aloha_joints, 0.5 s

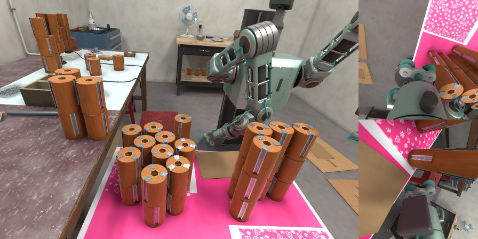R joints 126 -3 23 130 55 -28 29, 328 -313 108, -31 -66 -68, -24 -64 73, 40. L joints 143 -6 27 80 26 -63 2, 586 73 323, 0 0 -100, 0 -100 0, 40. Torso joints 341. Camera 998 -495 611, -86 7 -51, 4 100 7
[2.504, -0.103, 0.477, 1.392, 0.448, -1.091, 0.042, 1.00, 2.194, -0.051, 0.398, 2.263, 0.958, -0.483, 0.513, 1.00, 0.341]

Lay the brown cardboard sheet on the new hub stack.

[2.503, -0.103, 0.477, 1.393, 0.448, -1.090, 0.042, 1.00, 2.237, 0.150, 0.456, 2.310, 0.804, -0.261, 0.508, 1.00, 0.341]
